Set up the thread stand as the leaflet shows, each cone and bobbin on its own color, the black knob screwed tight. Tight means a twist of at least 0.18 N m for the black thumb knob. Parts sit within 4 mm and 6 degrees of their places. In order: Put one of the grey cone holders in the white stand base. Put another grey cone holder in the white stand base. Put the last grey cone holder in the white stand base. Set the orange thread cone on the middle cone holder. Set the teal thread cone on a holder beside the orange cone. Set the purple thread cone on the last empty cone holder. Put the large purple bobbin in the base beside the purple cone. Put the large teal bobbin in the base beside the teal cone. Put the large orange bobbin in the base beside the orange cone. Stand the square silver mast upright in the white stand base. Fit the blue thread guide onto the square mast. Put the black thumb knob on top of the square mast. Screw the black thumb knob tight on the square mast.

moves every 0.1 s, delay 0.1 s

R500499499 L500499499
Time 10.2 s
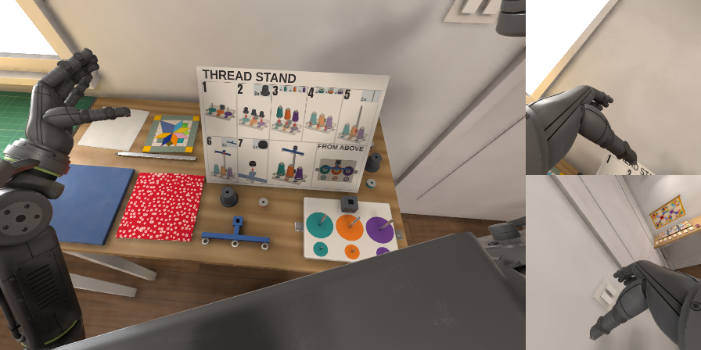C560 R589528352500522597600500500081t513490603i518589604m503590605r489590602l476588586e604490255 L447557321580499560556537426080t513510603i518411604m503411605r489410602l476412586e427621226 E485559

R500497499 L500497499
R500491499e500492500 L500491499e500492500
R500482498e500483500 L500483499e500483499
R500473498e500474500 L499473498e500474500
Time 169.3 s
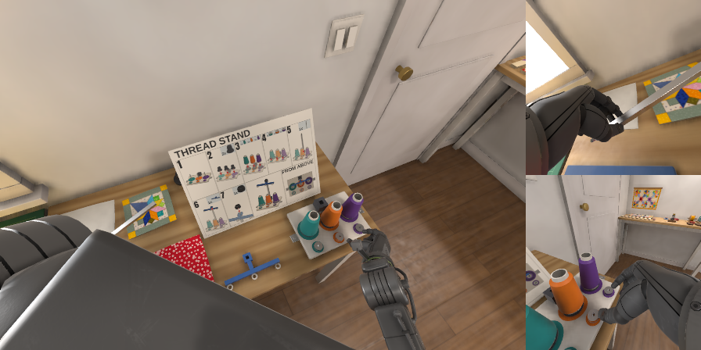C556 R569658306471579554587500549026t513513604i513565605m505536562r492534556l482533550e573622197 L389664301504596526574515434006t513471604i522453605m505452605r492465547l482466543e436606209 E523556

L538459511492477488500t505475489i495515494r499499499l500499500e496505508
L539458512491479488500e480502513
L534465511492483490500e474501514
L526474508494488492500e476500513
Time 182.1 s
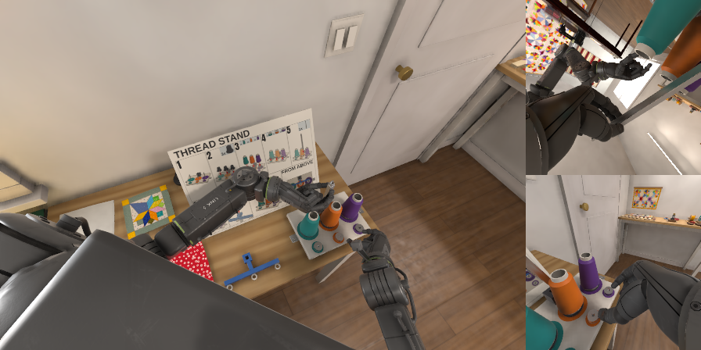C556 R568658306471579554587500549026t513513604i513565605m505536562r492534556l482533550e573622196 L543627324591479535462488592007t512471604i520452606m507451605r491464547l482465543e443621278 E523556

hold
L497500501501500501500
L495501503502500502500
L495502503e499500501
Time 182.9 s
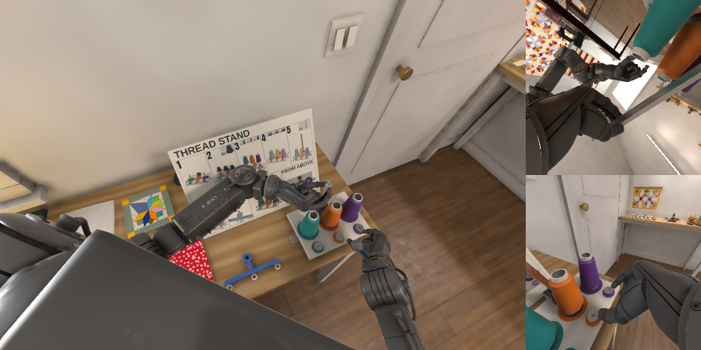C556 R568658306471579553587500549026t513513604i513565605m505536562r492534556l482533550e573621196 L542628325592480535462486592007t512471604i520452606m507451605r491464547l482465543e443621278 E523556

L498501495
L497500494
L498500494500500501500
L501499496499500503500
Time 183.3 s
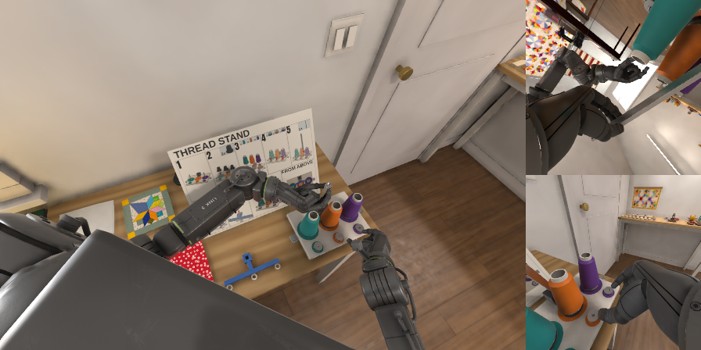C556 R568658306471579554587500549026t513513604i513565605m505536562r492534556l482533550e573621196 L542629325592480535462486592007t512471604i520452606m507451605r491464547l482465543e442621277 E523556

L505498500497500505500t502485494m498508496
L508496507494500506500
L510495516490500506500
L512494524486500507500
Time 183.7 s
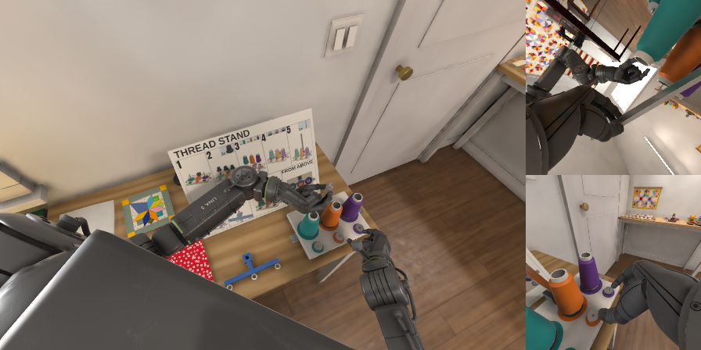C556 R568658306471579554587500549026t513513604i513565605m505536562r492534556l482533550e573622196 L543628324592485535463487592007t512471604i520452606m506451605r491464547l482465543e442621279 E523556

L513494530482500507500
L513495532481500508500
L512496531482500507500
L509497523487500505500
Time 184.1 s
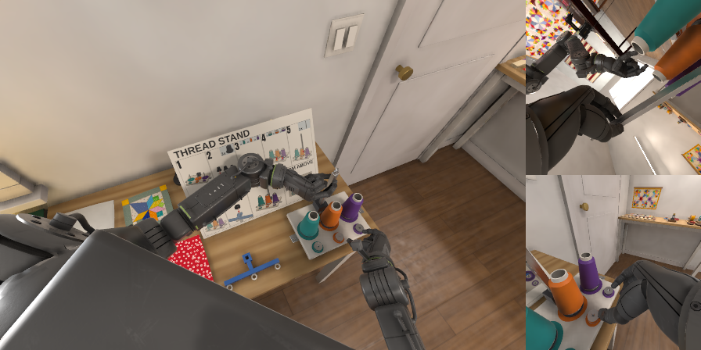C556 R568658306471579553587500549026t513513604i513565605m505536562r492534556l482533550e573621196 L547627333593497536464499593007t512471604i520452606m505451605r491464547l482465543e446619287 E523556

hold
hold
L500499501499499501500
hold
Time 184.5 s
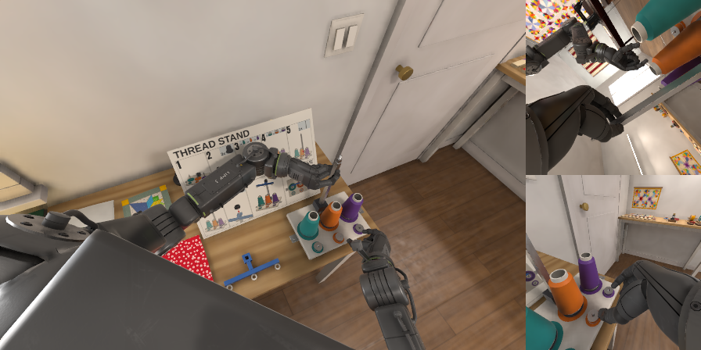C556 R568658306471579553587500549026t513513604i513565605m505536562r492534556l482533550e572621196 L549627338593505536464508593007t512471604i520452606m505451605r491464547l482465543e449617292 E523556

hold
hold
hold
L500501499
L500504499
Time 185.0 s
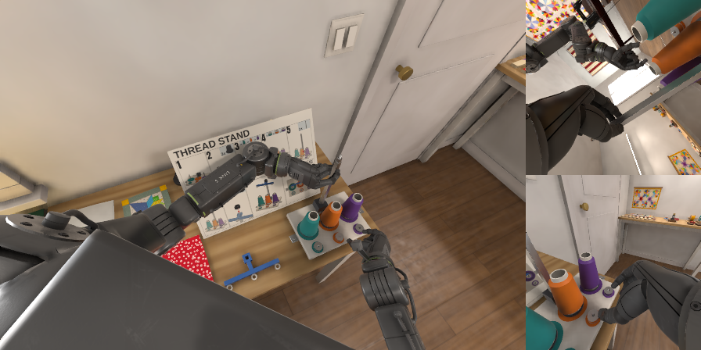C556 R568658306471579553587500549026t513513604i513565605m505536562r492534556l482533550e573621196 L549627339593506537463508592007t512471604i520452606m505451605r491464547l482465543e449617292 E523556

L500506498
L500507499
L499507499
L499507499
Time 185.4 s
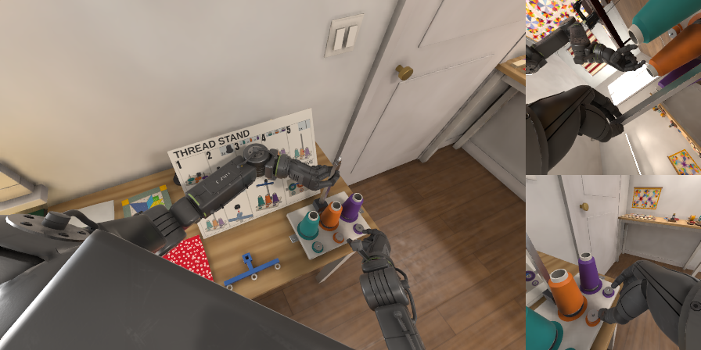C556 R568658306471579553587500549026t513513604i513565605m505536562r492534556l482533550e573621196 L549629339593506537463508592007t512471604i520452606m505451605r491464547l482465543e450617292 E523556

L499508499
L500508499
L500507499
L500507499
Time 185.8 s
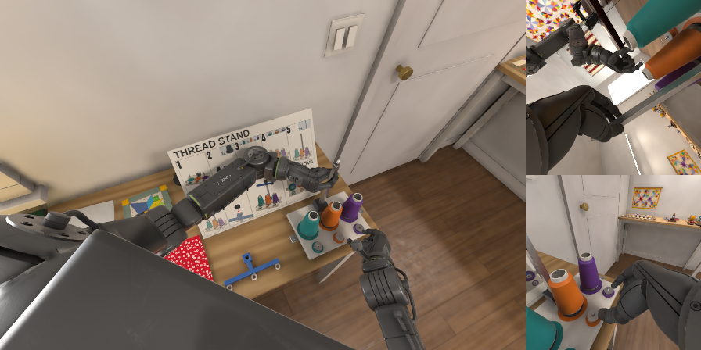C556 R568658306471579553587500549026t513513604i513565605m505536562r492534556l482533550e573621196 L549632339593506537463508592007t512471604i520452606m505451605r491464547l482465543e451617291 E523556

L500506499
hold
hold
hold
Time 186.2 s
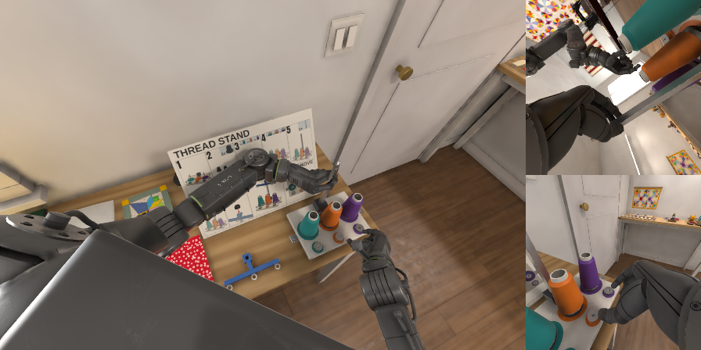C556 R568658306471579554587500549026t513513604i513565605m505536562r492534556l482533550e573621196 L549633339593506537463508592007t512471604i520452606m505451605r491464547l482465543e451617291 E523556

hold
Lt501493498i500503499m500504498
Lt501500500i500501500m500501500
L499500499t500501500i500499500m500499500
Lt500501500i500498500m500498500
L499500499t500501500i500497500m500497500
Lt500502500i500497500m500497500
Lt501508500i500490500m500493500r500501503l500501502
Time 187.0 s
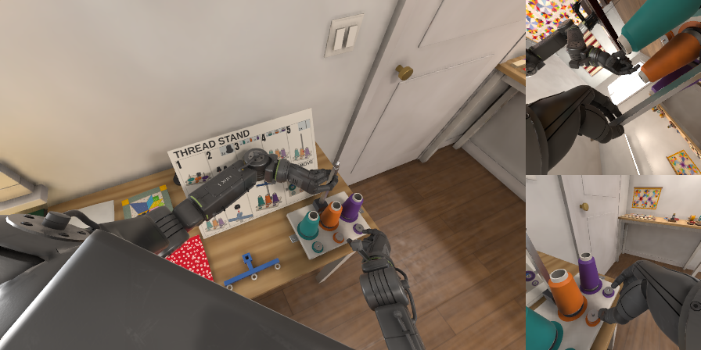C556 R568658306471579554587500549026t513513604i513565605m505536562r492534556l482533550e573621196 L549634339593506537463508592012t512473604i520449606m505448605r491464547l482465543e451617291 E523556

Lt501507500i500492499m500493500l501502503
Lr501502506l501502505
Lr500500504l500500503
Lr500500503l500500502
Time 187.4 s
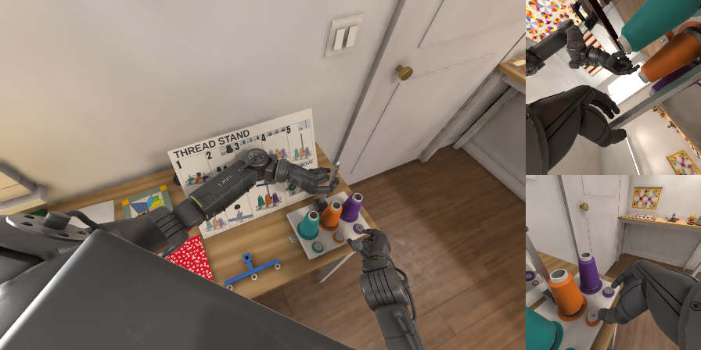C556 R568658306471579554587500549026t513513604i513565605m505536562r492534556l482533550e573621196 L549634339593506537463508592027t513480604i520441605m505441605r492466552l482467547e451617291 E523556

Lr500500502l500500501
Ll500500501
Lr500500502l500500501
Ll500500501
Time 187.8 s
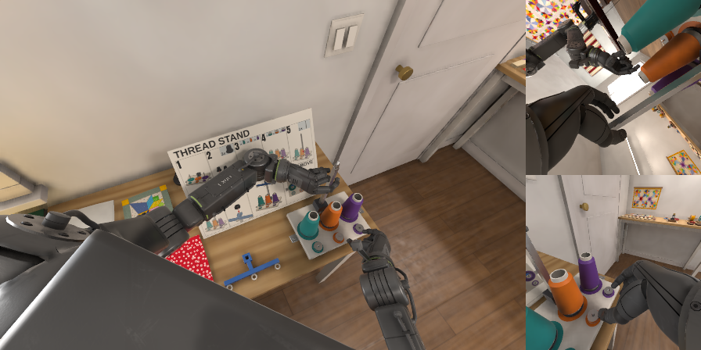C556 R568658306471579554587500549026t513513604i513565605m505536562r492534556l482533550e573621196 L549634339593506537463508592027t513481604i520441605m505441605r492466554l481467548e451617291 E523556

Lr500500501
Lr500501501l501500501
hold
hold
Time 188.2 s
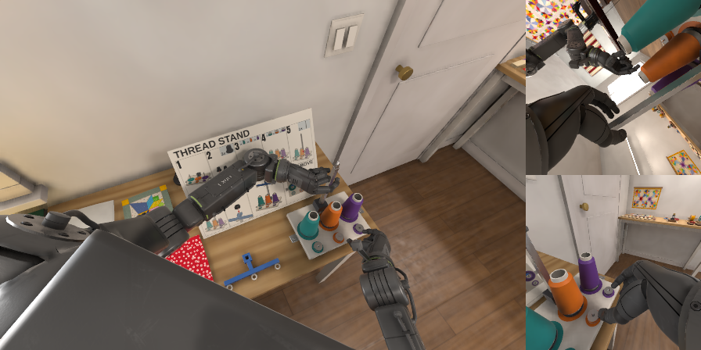C556 R568658306471579554587500549026t513513604i513565605m505536562r492534556l482533550e573621196 L549634339593506537463508592027t513481604i520441605m505441605r492466555l482467549e451617291 E523556

R496497498499493498500 L488499494497499499500
R492494497498485496500e526492501 L477498490494497499500
R488492496498479493500e537488502 L467497485489493498500
R487491495498476492500e541486504 L465495483485489498500
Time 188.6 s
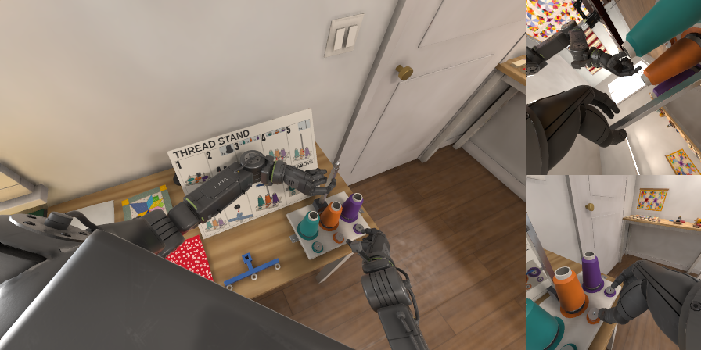C556 R567657305468581549582498558026t513513604i513565605m505536562r492534556l482533550e578620196 L544634337592507539460513591027t513481604i520441605m505441605r492466556l482467550e446618288 E523556

R486491495498475492500 L470495485482486498500
R486491495497474492500 L477496487481484497500
R485491496498474492500 L484496491480483497500e484507464
R485493496498474492500 L487497493480483497500e488506466
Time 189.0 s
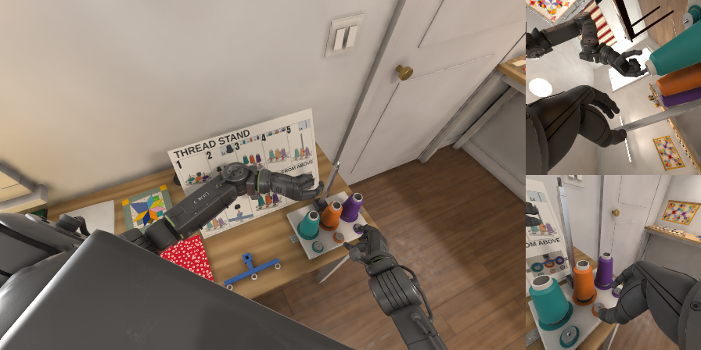C556 R562655304463585538563493577026t513513604i513565605m505536562r492534556l482533550e590616198 L536633333585514551448531580027t513481604i520441605m505441605r492466556l482467550e437620277 E523556

R484493495498474492500 L489497495479484497500e490504470
R484493495498474492500 L490498496479484496500
R483493495499474492500 L490498497478485496500
R483494495499474492500 L490498498478485496500
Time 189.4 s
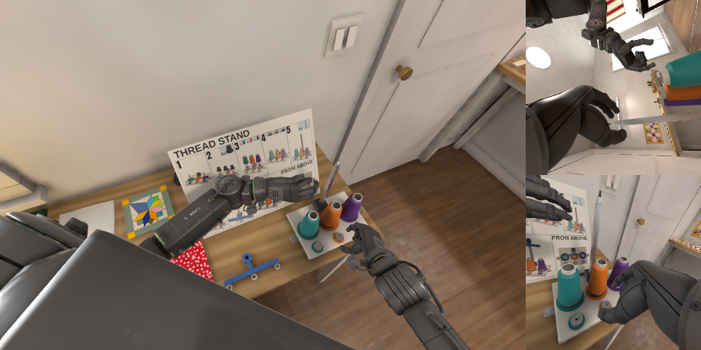C556 R557653303462589526540490591026t513513604i513565605m505536562r492534556l482533550e599611202 L533632333576524560437548561027t513481604i520441605m505441605r492466556l482467550e434621269 E523556

R482495496500474492500 L490498498477486496500
R482495496500474492500 L490498499477486495500
R481496496500474492500 L491499499477487495500
R481497495501475492500 L491499500477487495500
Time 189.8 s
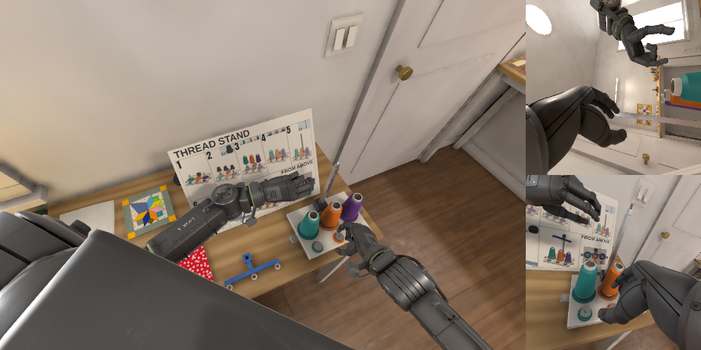C556 R552652301465592516513487598026t513513604i513565605m505536562r492534556l482533550e605606208 L529632333569536563432563538027t513481604i520441605m505441605r492466556l482467550e431621264 E523556

R480498495501475492500 L491499500478487495500
R479499495502475492500 L490498500477487495500
R479500496502474492500 L490498501477487496500
R478501495503474492500 L490498501477487496500
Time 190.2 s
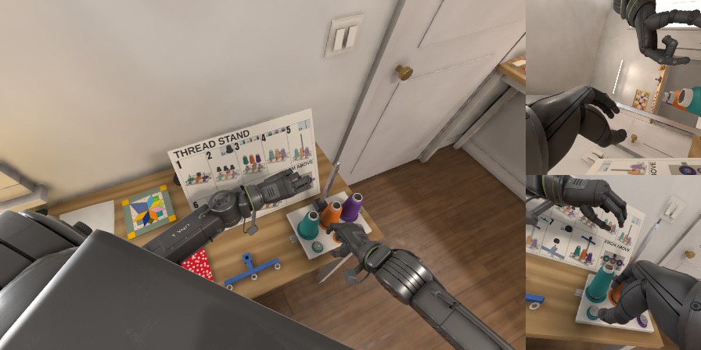C556 R547652300469594510489486598026t513513604i513565605m505536562r492534556l482533550e608604213 L527633333563546563432572515027t513481604i520441605m505441605r492466556l482467550e428620262 E523556

R477502496503474492500 L491499501477487495500
R476504495504475492500 L491499501477487495500
R476505495505475492500 L491499501477487495500
R475506495506475493500 L491499502477488495500
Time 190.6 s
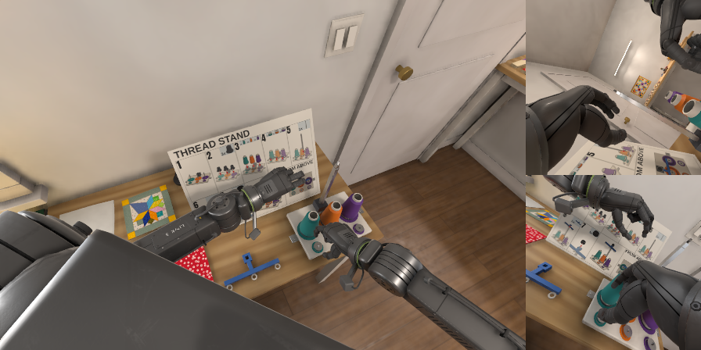C556 R539653298476597505459485590026t513513604i513565605m505536562r492534556l482533550e610601222 L524633333557560557436575485027t513481604i520441605m505441605r492466556l482467550e421616266 E523556

R474506495506474493500 L490500502477488495500
R475507496506476494500 L491501502478489495500
R482505497504482495500 L493500501484491496500
R489503498
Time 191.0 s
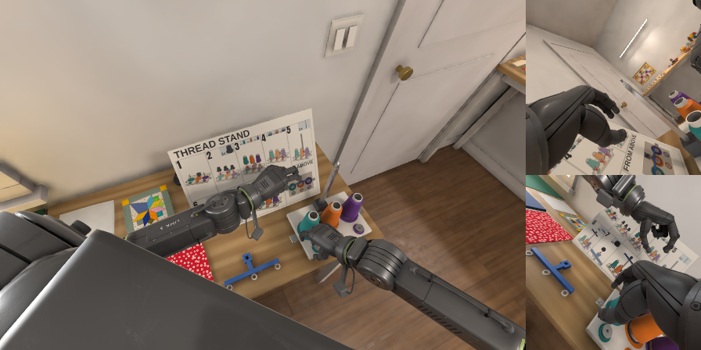C556 R532655297481598506437483576026t513513604i513565605m505536562r492534556l482533550e610600229 L521633334554569549443572460027t513481604i520441605m505441605r492466556l482467550e417613271 E523556

hold
hold
hold
hold
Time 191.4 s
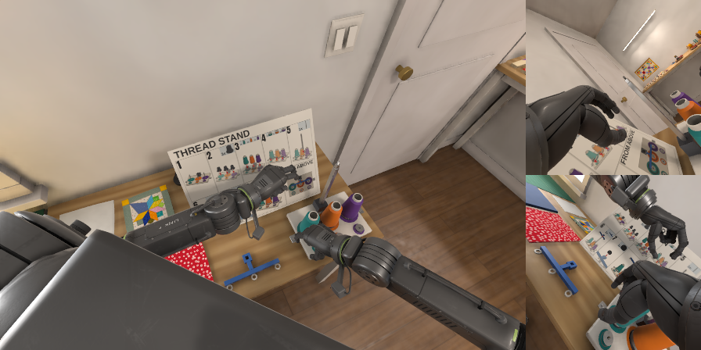C556 R531655297482598506434484573026t513513604i513565605m505536562r492534556l482533550e610600231 L521633334553570548445571457027t513481604i520441605m505441605r492466556l482467550e417613271 E523556

hold
hold
R499499498
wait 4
R491502498503492498500e500497511 L498500500493497499500
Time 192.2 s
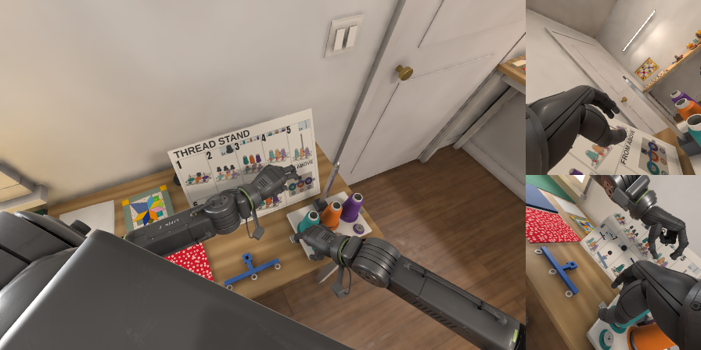C556 R531655297482598506434484573026t513513604i513565605m505536562r492534556l482533550e610600230 L521633334553570548445571457027t513481604i520441605m505441605r492466556l482467550e417613271 E523556

R484505497505485496500 L495500500486493497500
R477507496507479495500 L493500501480490495500
R474508496508476494500 L492500502478489495500
R473509496508475494500 L492500502477488495500
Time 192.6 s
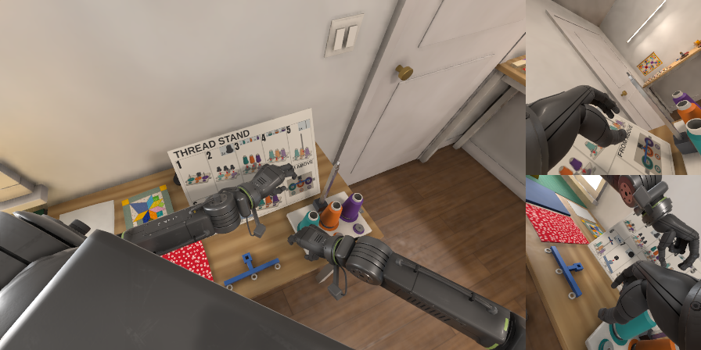C556 R526657296485598509421483559026t513513604i513565605m505536562r492534556l482533550e609599237 L519634334553575540452565441027t513481604i520441605m505441605r492466556l482467550e416612273 E523556

R473509496508475494500 L491501502477488495500
R473510496508475494500 L491501501476488494500
R472510496509475495500 L491501502477488494500e497495509
R472511496509475495500 L492501502477488494500
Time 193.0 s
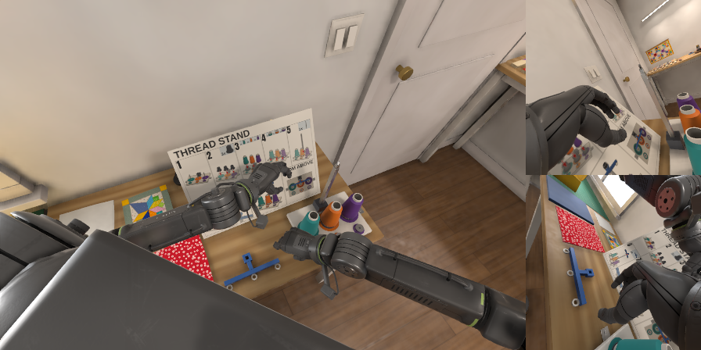C556 R518660295488598513409484538026t513513604i513565605m505536562r492534556l482533550e606598244 L517634335553580529462552424027t513481604i520441605m505441605r492466556l482467550e415611275 E523556

R472511497509475495500 L492501502477488495500
R472511497509475495500 L492502502476488495500
R472511497510475495500 L492501502476488495500
R472512497510475495500 L492501502477489494500
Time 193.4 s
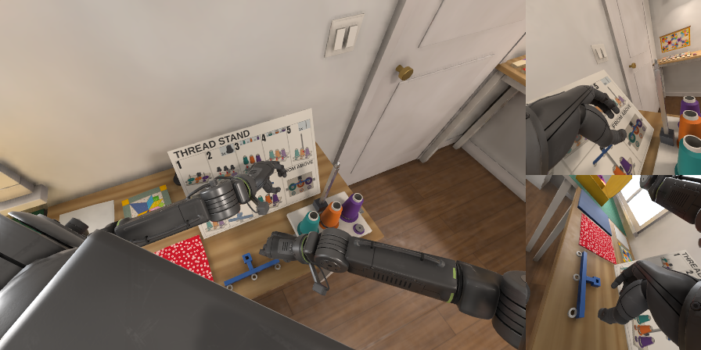C556 R509664295489597521401487508026t513513604i513565605m505536562r492534556l482533550e599595258 L514635335555582514477531408027t513481604i520441605m505441605r492466556l482467550e415610278 E523556

R472512497509476495500 L492501502477488494500
R473512497509476495500 L491502501477488495500
R473512498509476495500 L492502501478489495500
R474512498509476494500e465489530 L494502501483492496500
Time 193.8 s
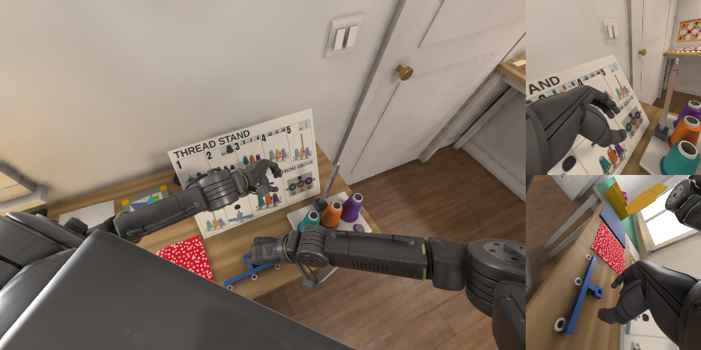C556 R500668295487595527402492482026t513513604i513565605m505536562r492534556l482533550e590591269 L512636335559581501490508401027t513481604i520441605m505441605r492466556l482467550e415609279 E523556

R476511498508478494500e467496521 L497501500
R482508498506484496500e476502511
R489505498503489497500e486505503 L500499499499499500500
R494502497e494507498
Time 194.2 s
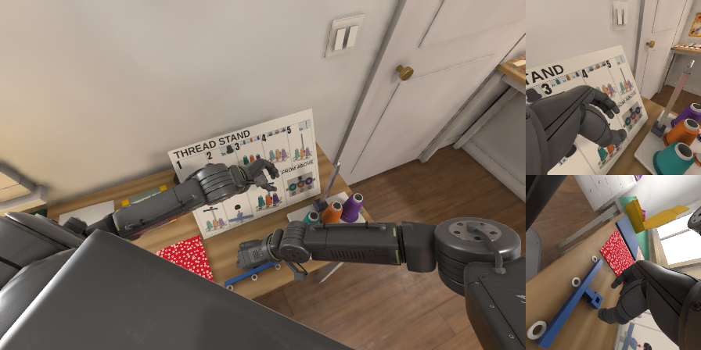C557 R495671294487594531407499464026t513513604i513565605m505536562r492534556l482533550e583590273 L511636335561579496494500400027t513481604i520441605m505441605r492466556l482467550e416609279 E523556

Re498508495
R499500498
Re501507494
hold
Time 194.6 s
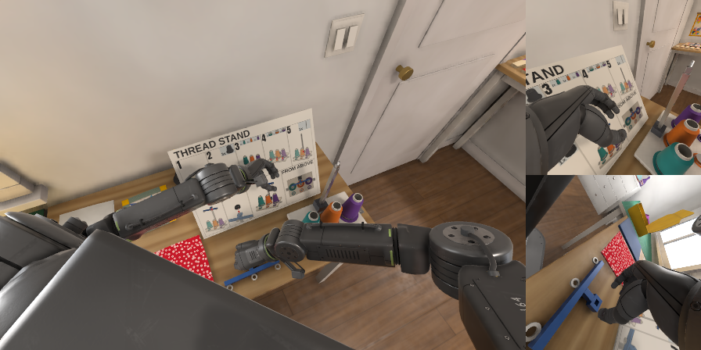C556 R493671294487594531408500461026t513513604i513565605m505536562r492534556l482533550e581592273 L511636336561579497495500400027t513481604i520441605m505441605r492466556l482467550e415609280 E523556

hold
hold
hold
hold
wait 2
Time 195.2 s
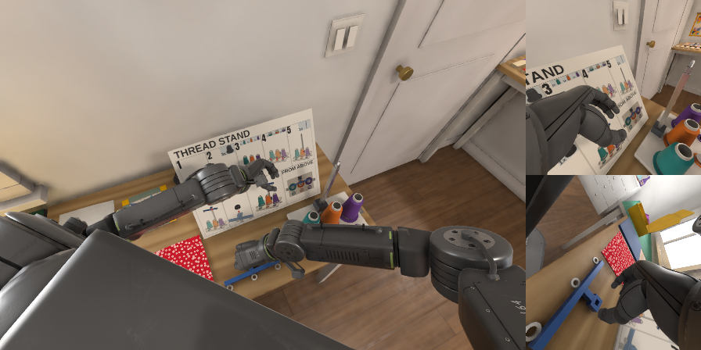C556 R494671294487594531408500461026t513513604i513565605m505536562r492534556l482533550e581594271 L511636336561579497495500400027t513481604i520441605m505441605r492466556l482467550e416609279 E523556

R501499498 L501499498
hold
hold
L501500499
L501500499
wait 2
R500509502501500500500
R499518504
R498525506
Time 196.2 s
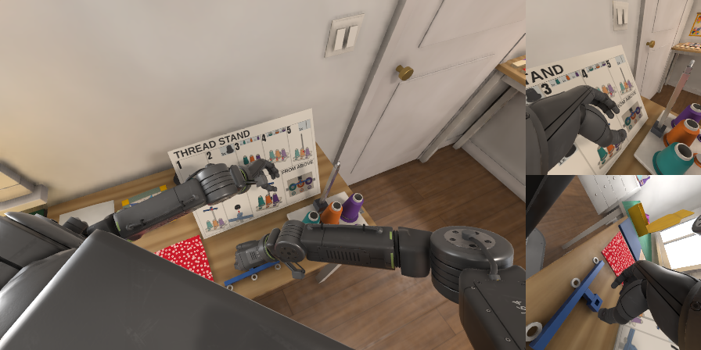C556 R494672295487594531408500461026t513513604i513565605m505536562r492534556l482533550e580595271 L511636336561579497495500400027t513481604i520441605m505441605r492466556l482467550e416609279 E523556

R498526506t500503500i500497500
R498522505t500504500i500496500
R499517504t501513498i501487498m500500498r500500498l500500498
Rt500502500i500498500m499500500r500501500l500499500
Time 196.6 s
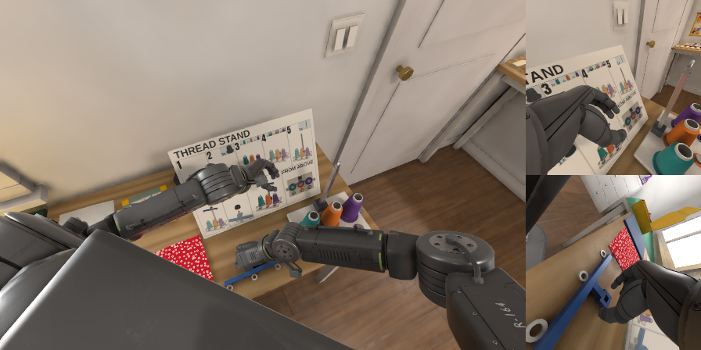C557 R493680297487594531408500461022t513515604i513563605m505536562r492534556l482533550e576598270 L511636336561579497495500400027t513481604i520441605m505441605r492466556l482467550e416609279 E523556

R500505501t501510498i501491498m500500499r500500499l500500499
Rt499496501i499505501m500500501r500500501l500500501
R500500499t500500501i500500501
Rt500502500i500498500
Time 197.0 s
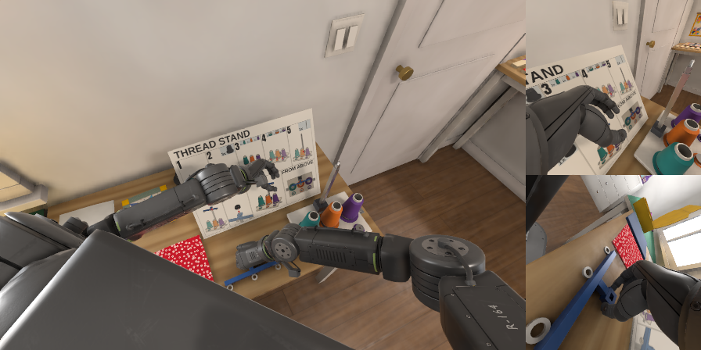C556 R493682297487594532408500461014t513521604i513558605m505536562r492534555l482533550e575599270 L511636336561579497495500400027t513481604i520441605m505441605r492466556l482467550e416609279 E523556

Rt501517495i502482495m500500498r500500498l501500498
Rt503530488i504471488m500500497
Rt502523492i503478492
Rt501514496i501487496m500500497r500500498l501500498
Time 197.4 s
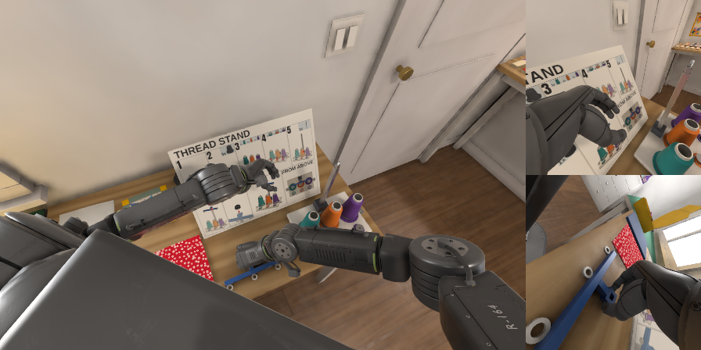C556 R493682297487594532408500461009t513524604i513555604m505536560r492534554l482533549e575599270 L511636336561579497495500400027t513481604i520441605m505441605r492466556l482467550e416609279 E523556

Ri501487496r500500498
Rt501513496i502488496m500500497r500500498l500500498
Rr500500498l500500498
Rm500500497r500500498
Rr500500498l500500498
R500498499
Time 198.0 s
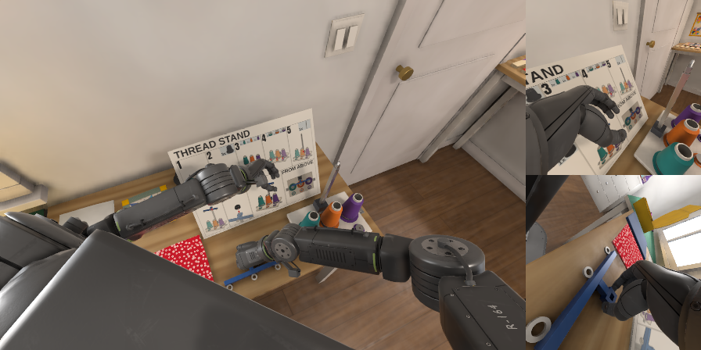C556 R493682297487594532408500461010t513524604i513555605m505536555r492533550l482533545e575599270 L511636336561579497495500400027t513481604i520441605m505441605r492466556l482467550e416609279 E523556

R500490499t501512497m500501498r500501498l500501498
R501479499501499501500
R508465501503499502500
R516455503507498503500
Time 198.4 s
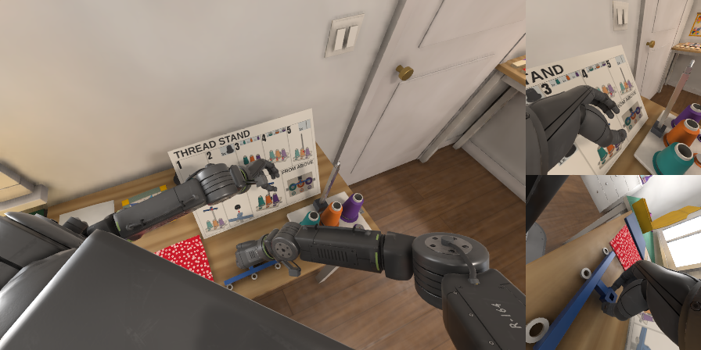C556 R493678297486594532408500460010t513523604i513555604m505537553r492534548l482534543e576598270 L511636336561579497495500400027t513481604i520441605m505441605r492466556l482467550e416609279 E523556

R530448506513497505500t502515496i503486496r499501499l500501499
R541445509519495507500t502518494i503483494e556466492
R550444511522495508500t502521492i503480492
R554445512523494508500t502524490i503477490r500501499
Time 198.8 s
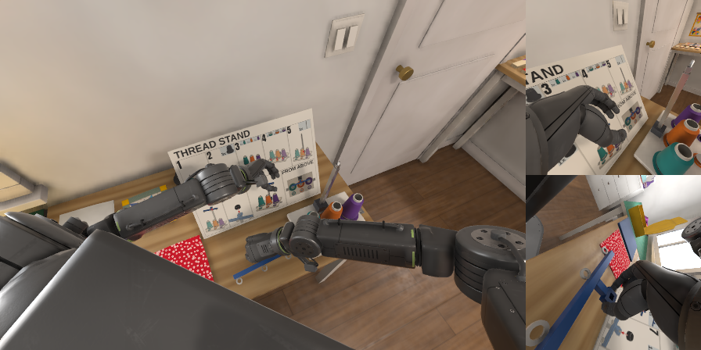C557 R503661301479586546410501457010t513524604i513555604m505537553r491535547l482535543e593587269 L511636336561579497495500400027t513481604i520441605m505441605r492466556l482467550e416609279 E523556

R556446513520495507500t503527489i505474489
R556448516516496505500t504529487i505471486e547446485
R552448525506499502500r500501500e537452486
R546447534498501499500e526463488
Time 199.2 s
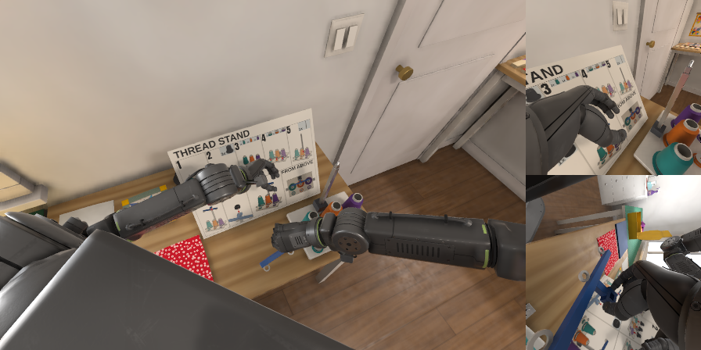C556 R517647305472576559412504453009t511525604i514555605m505537553r492536547l482535542e605576266 L511636336561579497495500400027t513481604i520441605m505441605r492466556l482467550e415609280 E523556

R539444542491503497500e516468494
R535443546487503496500e506473502
R533443548484504495500e499473509
R532444550483504495500e492472516
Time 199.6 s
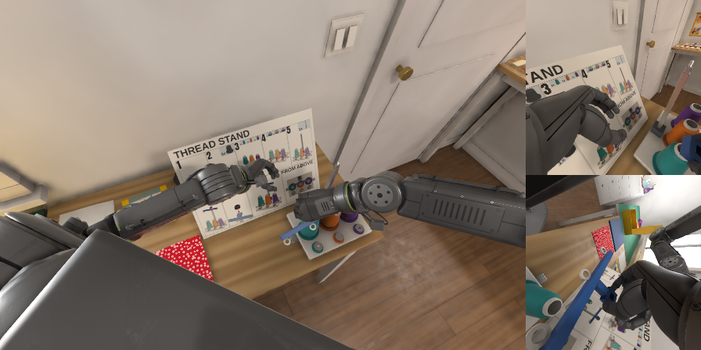C556 R530631318476581553411503455009t512525604i513555605m505537553r492536547l482535542e612565263 L511636336561579497495500400027t513481604i520441605m505441605r492466556l482467550e415609279 E523556

R530447549483504495500e486473521
R528453546485504495500e482476523
R523466539487504496500e481483521
R519480530490503496500e482490518
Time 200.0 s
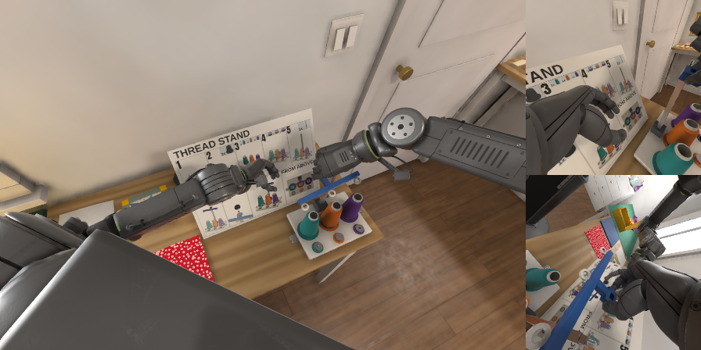C557 R539616332483590539409500459009t512525604i513555605m505537553r492536547l482535542e609557268 L511636336561579497495500400027t513481604i520441605m505441605r492466556l482467550e415609279 E523556

R512491520493502497500e484496515
R508497511t505526489i504474488
Rt504518494i502482494m500501499r500500499
R502500501t504511497i501488497
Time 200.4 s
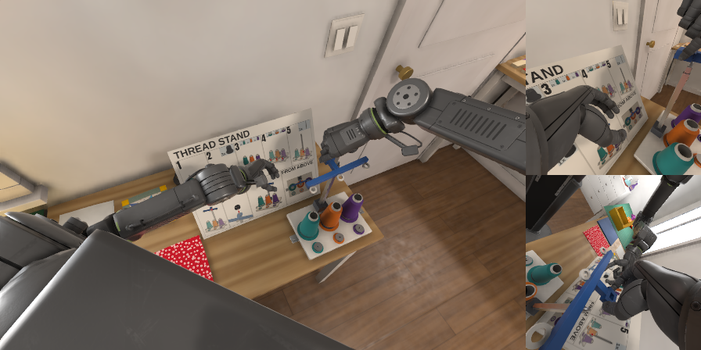C557 R543613339486594532408500461009t512525604i514555605m505537553r492536547l482535542e604555273 L511636335561579497495500400027t513481604i520441605m505441605r492466556l482467550e415609279 E523556

Ri501488496
Ri502487496
Rt500512496
R500499499
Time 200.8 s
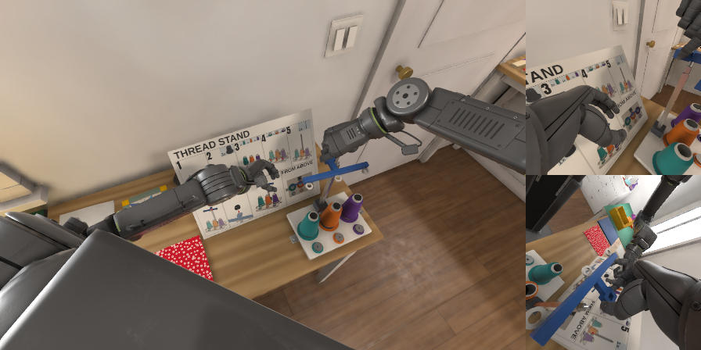C557 R544614339486594532408500461011t515523604i513555605m505538552r492536546l482535542e604555273 L511636335561579497495500400027t513481604i520441605m505441605r492466556l482467550e415609279 E523556

hold
hold
R507499499498497499500
R513499499497495497500
